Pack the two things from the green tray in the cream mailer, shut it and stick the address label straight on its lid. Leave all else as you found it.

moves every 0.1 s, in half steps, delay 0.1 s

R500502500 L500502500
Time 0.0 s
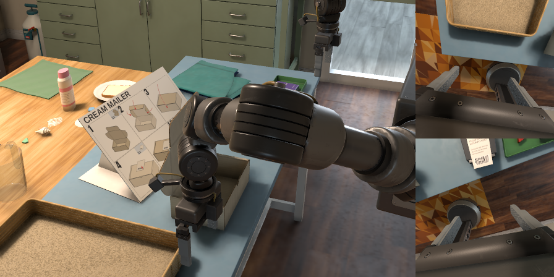C532 R591679646500600500544500590110e647582640 L494688454500600500544500590110e521591406

B505500500
B517500500
B532500500
B546500500
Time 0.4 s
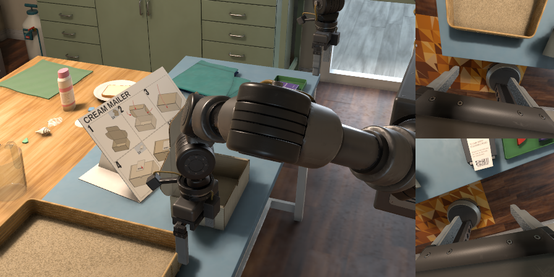C532 R588678647499600500544500590110e644582642 L491687455499600500544500590110e518591407

B554500499
B557500499
B554500500
B546500500
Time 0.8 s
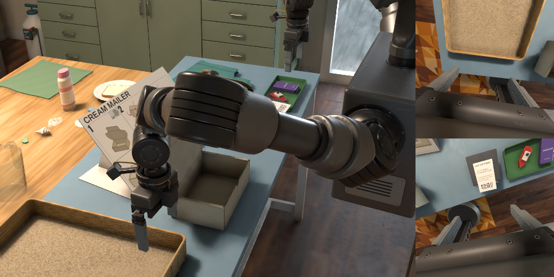C532 R566679658500600500544500590110e626582651 L469689466500600500544500590110e500591416

B532500500
B516500500
hold
hold
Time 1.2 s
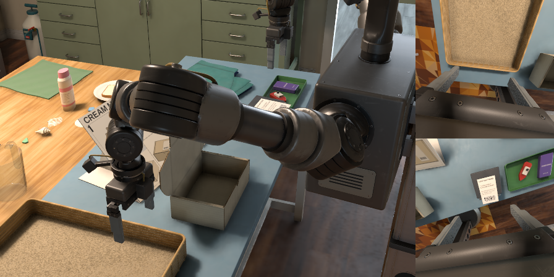C532 R555679663500600500544500590110e613582657 L459689471501600500544500590110e487591423

hold
hold
hold
hold
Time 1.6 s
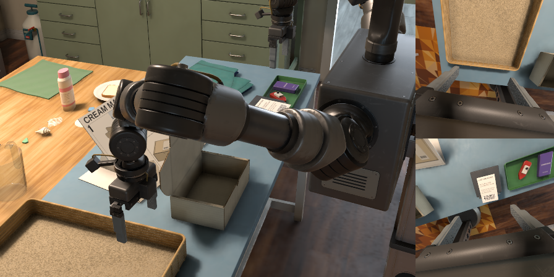C532 R557678662500600500544500590110e613582657 L460688470500600500544500590110e487591422

hold
hold
hold
R502502504
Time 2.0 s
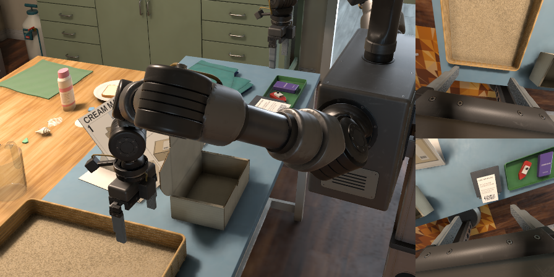C532 R557678662500600500544500590110e613582657 L460688470500600500544500590110e487591422

R503500511501504501500
R508494521502506504500
R516490530503510505500
R522488538503512505500e535496497
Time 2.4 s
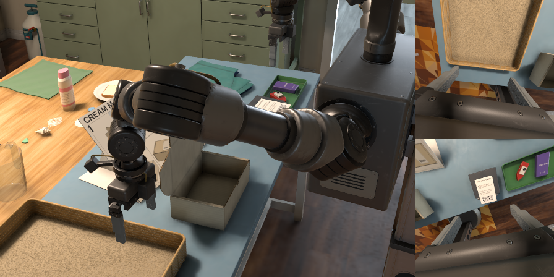C532 R558677665498600501546500589110e615582657 L460688470500600500544500590110e487591422

R528488547503514505500e542496495
R534486555503516508500e551498494
R540488560503518508500
R549488565505522510500
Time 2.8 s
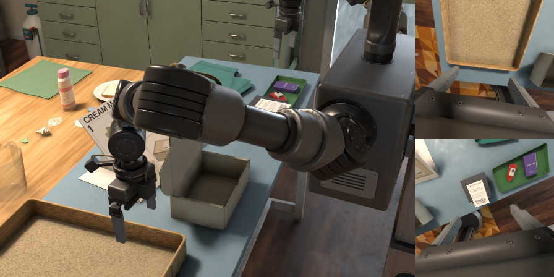C532 R564675675494600503555501584110e623583657 L460688470500600500544500590110e487591422

R556492566503524511500
R562496566503524511500e571520496
R568504568501524511500e569524495
R572512564499524510500
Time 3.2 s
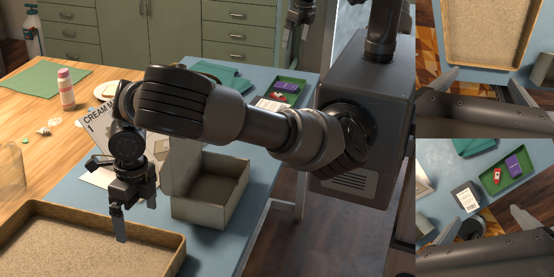C532 R575673688487599507567504574110e637588658 L460688470500600500544500590110e487591422

R574522558496524510500
R574532552495524512500
R572544548494524510500e561560504
R566554540492522509500e553568507
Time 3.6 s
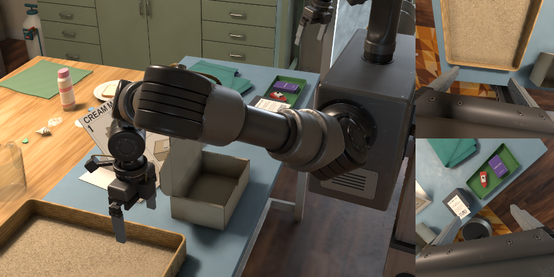C532 R589677699480598506578512562110e650596658 L460688470500600500544500590110e487591422

R557564532489520509500e543572509
R545572524488516508500e535574509
R535580518488512508500e521576513
R523582510488508505500e511576515
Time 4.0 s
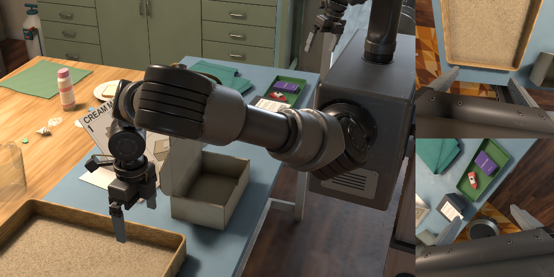C532 R600690705474597501584522550110e659611660 L460688470500600500544500590110e487591422

R512584505486506504500e497576519
R497582500486502504500e484572521
R484580497487500502500e479568521
R473572495489496501500e466562523
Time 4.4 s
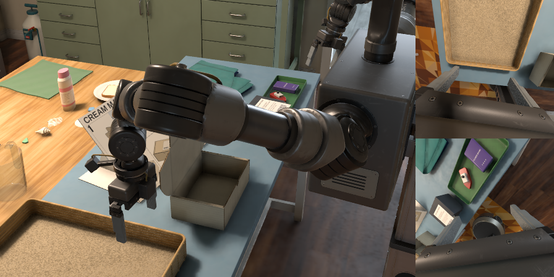C532 R601705706471595493584529545110e660626663 L460688470500600500544500590110e487591422

R466564496492494500500e457552524
R462554498494490498500
R457544500496490496500
R455532500497488495500e445530520
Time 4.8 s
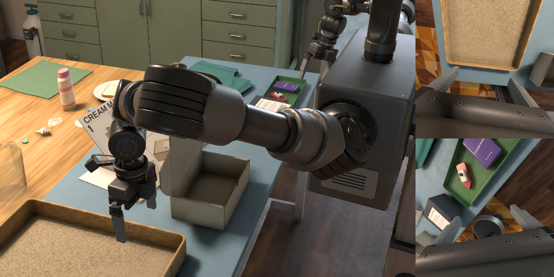C532 R594717706472595486582532548110e652637668 L460688470500600500544500590110e487591422

R453522504500488494500e443516519
R452510508502488494500e442500518
R451506510502492491500e436494518
R448502507503496487500e430490515
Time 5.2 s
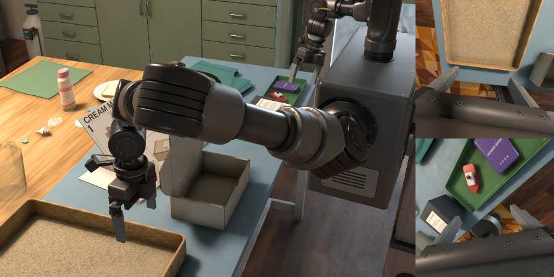C532 R585721707476596483579529554110e640642672 L460688470500600500544500590110e486590423

R444496509505500483500e423484514 Le507500498
R448490510507502483500e428476511
R454480515510504482500e434474508
R463474515512504484500e444468503
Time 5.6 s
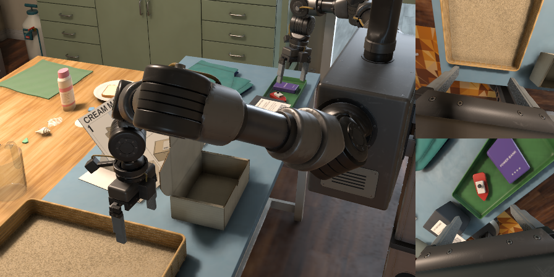C532 R575719709487598487582518555110e625639674 L460688470500600500544500590110e487591422

R468472517512504487500e449468503
R473470519511502488500e455468500 Le506496500
R478474518509502490500e459466498
R485478516511504491500
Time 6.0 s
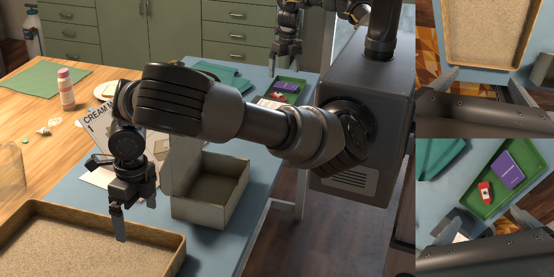C532 R569713712496600495584506554110e615634675 L460688470500600500544500590110e486590423

R488476513508504494500
R492484509507502495500
hold
hold
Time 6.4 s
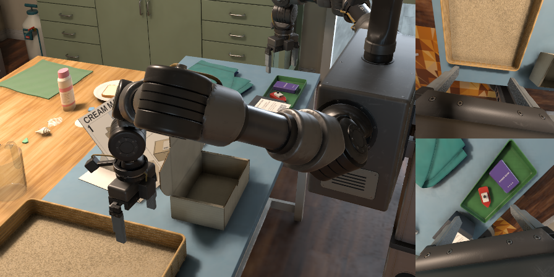C532 R567709715500600500585500552110e610630675 L460688470500600500544500590110e487591422

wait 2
R500500500
R500514500500500500460e496490499
R500538500500500500460e497498500
R500558500500498500460
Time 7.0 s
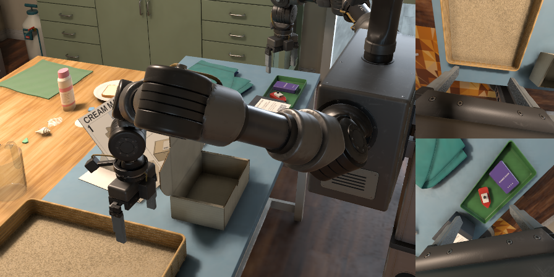C532 R567710715500600500585500552100e609630674 L460688470500600500544500590110e487591422

R501568501500498500461
R500568503
R500566503
R499564501
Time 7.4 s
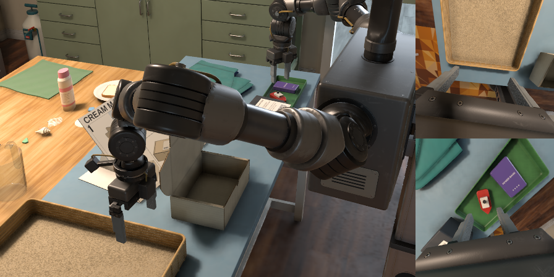C532 R567723715500600500585500553053e608634675 L460688470500600500544500590110e487591422

R500566500500498500500
R500562500
R501556501
R501546501
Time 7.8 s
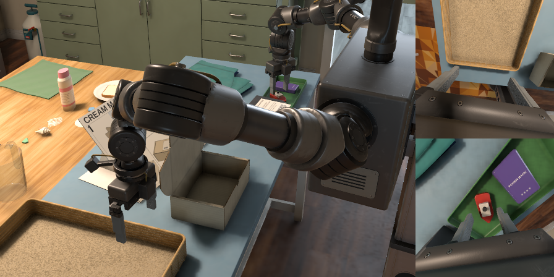C532 R567735715501600500584500554053e605641674 L460688470500600500544500590110e487591422

R500538500
R500524500501500501460
R500512500500500500460
R500504500500500500460
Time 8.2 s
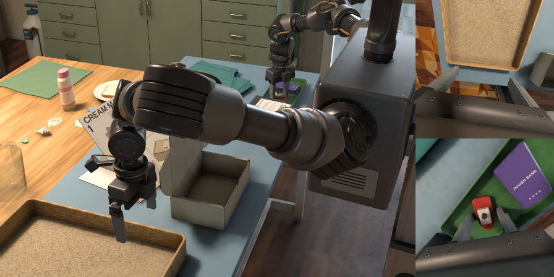C532 R567741715500600500584500554053e603645674 L460688470500600500544500590110e487591422

hold
R500502500500500500460
hold
R500480500
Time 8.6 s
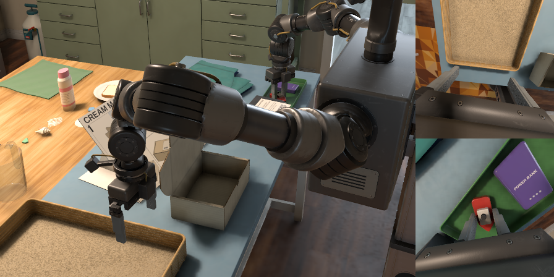C532 R567741715500600500584500554035e603646674 L460688470500600500544500590110e487591422

R500438497
R497402495
R497388492
R495396485e527442503
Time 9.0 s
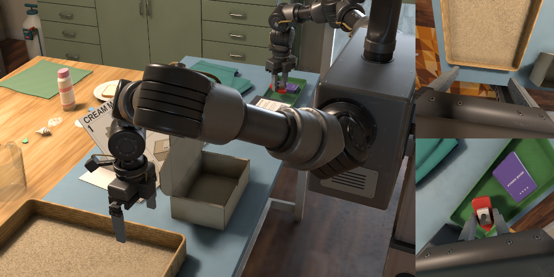C532 R566728715500600500584500554035e606640675 L460688471500600500544500590110e487591422

R488412471e523440499
R479434449500490500500e521446497
R467456425500472500500e517454496
R459476402499454499500e508466497
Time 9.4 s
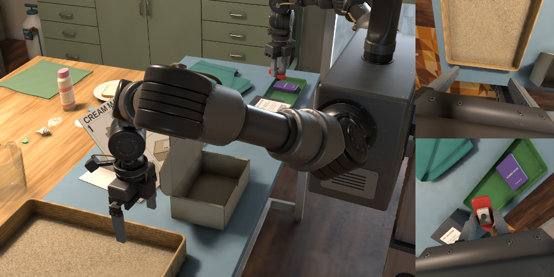C532 R563712708500600501582500557035e611629675 L460688470500600500544500590110e487591422

R452490388499444499500e497476497
R448500378497440500500e481482497
R446504377497440500500
R447502376497438500500
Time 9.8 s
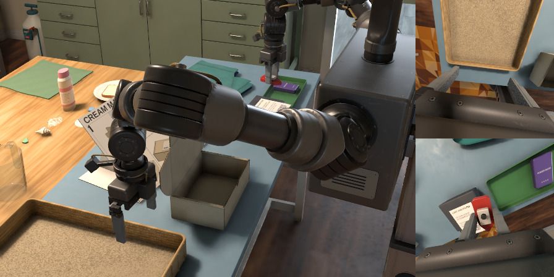C532 R554710686500600500555500583035e611625674 L460688470500600500544500590110e487591422

R447502376499438501500
R447502376499438501500e436482488
R447502376499438499500e425474485
R446502374499436499500
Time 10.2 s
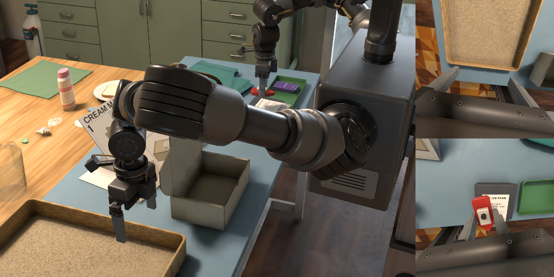C532 R544710662500600501517500599035e602623673 L460688470500600500544500590110e487591422

R446504374497438500500
R446504374497438500500
R447502376499438501500e397482456
R447502376500438500500e392478447
